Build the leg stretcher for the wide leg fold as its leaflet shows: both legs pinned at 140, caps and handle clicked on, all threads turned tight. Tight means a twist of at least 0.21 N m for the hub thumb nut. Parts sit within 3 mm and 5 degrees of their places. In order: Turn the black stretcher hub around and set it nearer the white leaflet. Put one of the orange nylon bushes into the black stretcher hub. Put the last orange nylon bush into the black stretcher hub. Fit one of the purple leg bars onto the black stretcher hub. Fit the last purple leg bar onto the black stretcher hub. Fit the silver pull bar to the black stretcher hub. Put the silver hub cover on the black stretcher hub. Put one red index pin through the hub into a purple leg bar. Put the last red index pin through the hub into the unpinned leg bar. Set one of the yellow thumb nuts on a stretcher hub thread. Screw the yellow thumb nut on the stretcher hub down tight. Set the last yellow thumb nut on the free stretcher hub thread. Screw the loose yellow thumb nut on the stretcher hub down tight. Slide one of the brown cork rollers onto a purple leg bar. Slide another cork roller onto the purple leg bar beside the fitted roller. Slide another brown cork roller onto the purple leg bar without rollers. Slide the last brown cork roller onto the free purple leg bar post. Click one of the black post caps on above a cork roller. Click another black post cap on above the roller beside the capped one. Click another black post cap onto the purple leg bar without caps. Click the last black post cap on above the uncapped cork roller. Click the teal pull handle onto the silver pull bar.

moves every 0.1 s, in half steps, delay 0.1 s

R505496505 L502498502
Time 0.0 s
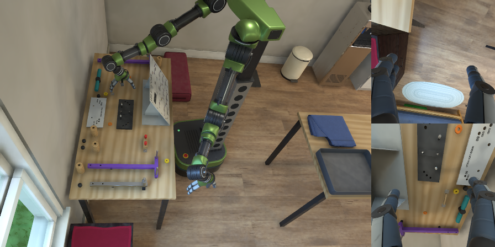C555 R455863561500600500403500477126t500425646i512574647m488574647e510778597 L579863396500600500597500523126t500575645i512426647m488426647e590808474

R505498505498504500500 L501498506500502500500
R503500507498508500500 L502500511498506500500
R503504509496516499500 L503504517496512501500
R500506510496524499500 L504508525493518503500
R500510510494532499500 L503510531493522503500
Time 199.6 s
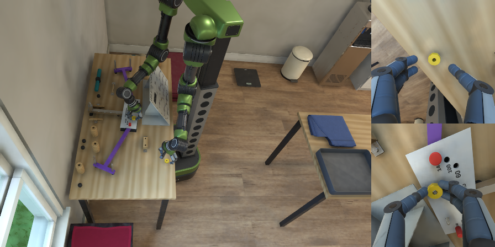C555 R477898528498600501405498531019t500483644i512517646m488520646e509814600 L534900458505600497420506559058t500538645i512463647m488463647e552812530

R503494503500552500500
R503494503500552500500
R503496503498552500500
R501494502498552500500
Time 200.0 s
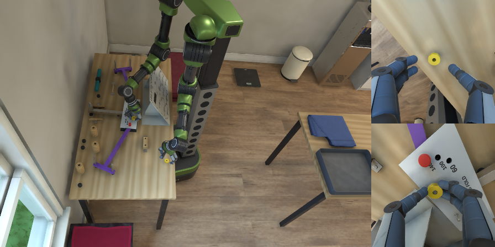C555 R477898528498600502417498555019t500483644i512517646m488520646e511814603 L534900458505600497420506559058t500538645i512463647m488463647e552812530

R503494503498550500500
R503494503500538500500
R503494503500524500500
Rm500472487
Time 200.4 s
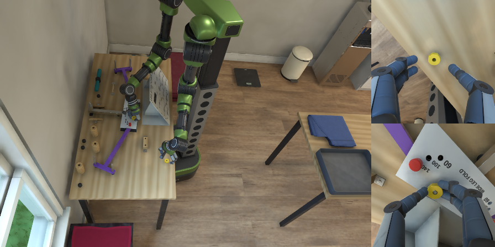C555 R476898528499600501433498575018t500483644i512517646m488521646e514814607 L534900459505600497420506559058t500538645i512463647m488463647e552812530

hold
hold
hold
R503496503500512500500
R503496503500524500500
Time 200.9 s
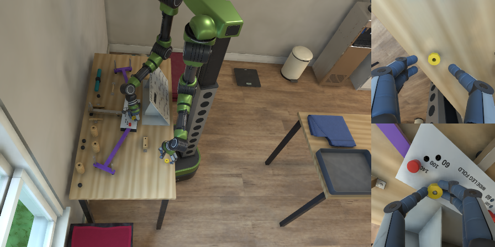C555 R476898528499600502437498577018t500483644i512517646m488520646e514814607 L534900459505600497420506559058t500538645i512463647m488463647e552812530

R503494503500534500500
R503494503500538500500
R503494503498538500500
R503496503498536500500
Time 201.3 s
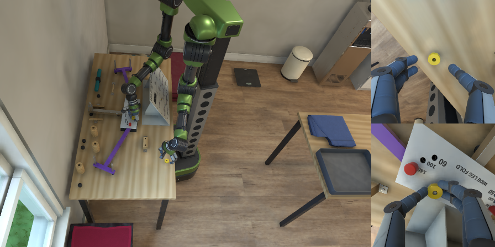C555 R476898528499600502448498585018t500483644i512517646m488521646e515815609 L534900459505600497420506559058t500538645i512463647m488463647e552812530

R505496503498528500500
R501498502500498500500
hold
R503498503500490500500
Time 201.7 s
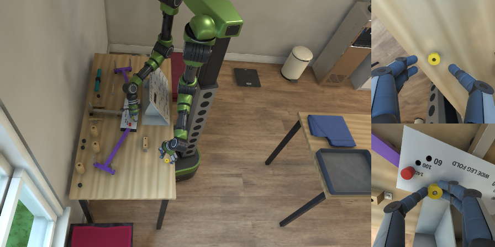C555 R476898528499600501459498591018t500483644i512516646m488521646e517815610 L534900459505600497420506559058t500538645i512463647m488463647e552812530

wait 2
Rt500525488i500480491m500474488 L500498502
R501496502t500512496i500490497m500488496 L499498504500500502500
Rt500499500i500501500m500500501
R502492500t500498500i500502500m500502500 L499498504
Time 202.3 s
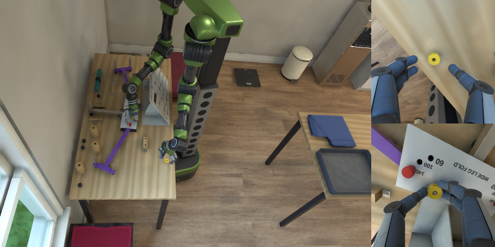C555 R476898528499600502455498589019t500483644i512517646m488521646e516815610 L534900459505600497420505559058t500538645i512463647m488463647e552812530

R502486500t500498500i500503500m500503500
R501476502t500497499i500503499m500503499
R497458503t500490500i500511499m500509499 L502498500
R490440508500502502500t500481501i500521500m500517500
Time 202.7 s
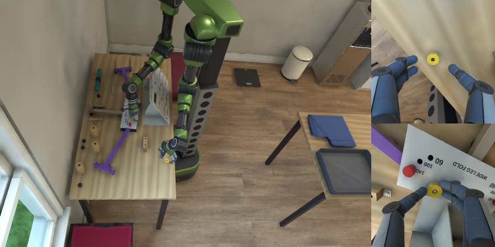C555 R476897528500600501455498589026t500480644i512521646m488524646e517815610 L534900459504600497420505559058t500538645i512463647m488463647e552811530

R467420519499506504500t500479502i500522501m500518501
R439406533499510506500t500484501i500515501
R409396546498516508500m500506500
R386392557496518509500
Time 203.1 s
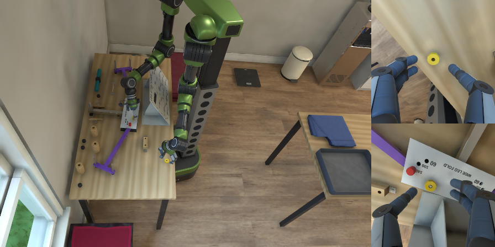C555 R472886530498600501457498590066t500459646i512542647m488542647e518815612 L534900459504600497420505559058t500538645i512463647m488463647e552811530

R375390565497520512500
R372390570497522512500
R374390579497522512500
R380388588497524512500
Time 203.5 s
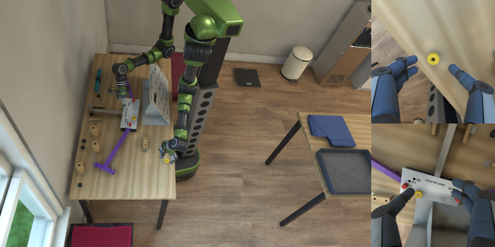C555 R453869539493600499467499594071t500455646i512544647m488543647e518815612 L534900459504600497420505559058t500538645i512463647m488463647e552811530

R392388599499522512500
R403388611499524514500
R418388620501524515500
R428388629501524515500
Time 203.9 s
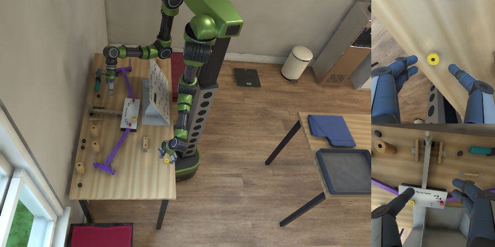C555 R435851554487599498479499598071t500455646i512544647m488543647e514815609 L534900459504600497420505559058t500538645i512463647m488463647e552811530

R440390638501522513500
R447394642501522513500
R458406634502520511500
R465422621502518511500
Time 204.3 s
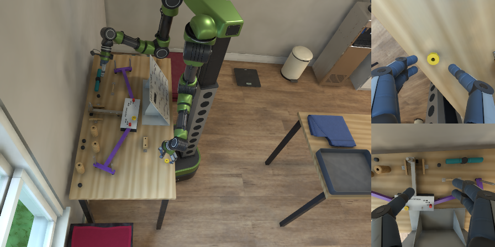C555 R423834575479598500492499600071t500455646i512544647m488543647e510814610 L534900459504600497420505559058t500538645i512463647m488463647e552811530

R472446600502516509500
R479468579501512506500
R486486556501508504500
R491494539501506504500
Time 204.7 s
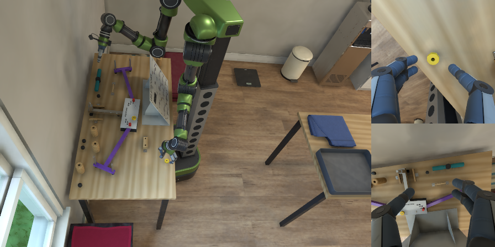C555 R418824592475597502501498600071t500455646i512544647m488543647e506814611 L534900459504600497420505559058t500538645i512463647m488463647e552811530

hold
R500498510
hold
hold
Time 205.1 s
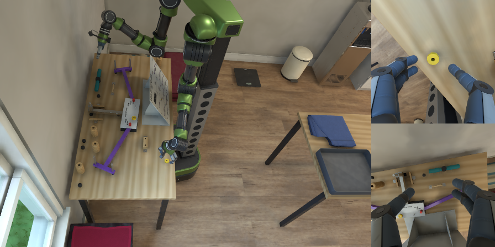C555 R416823597473596503504498600071t500455646i512544647m488543647e506814611 L534900459504600497420505559058t500538645i512463647m488463647e552811530

hold
hold
hold
R502498499
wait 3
L502514500t500496500i500504500m500504500
L502530500t500495500i500505500m500505500
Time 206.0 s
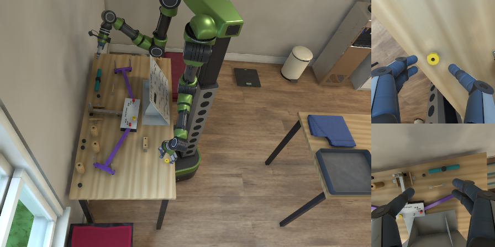C555 R416823597473596503504498600071t500455646i512544647m488543647e506814611 L534900459504600497420505559058t500538645i512463647m488463647e552811530

L502544500t500495500i500505500m500505500
L502546499t500495500i500505500m500505500
L502540500t500495500i500505500m500505500
L502530500t500495500i500505500m500505500
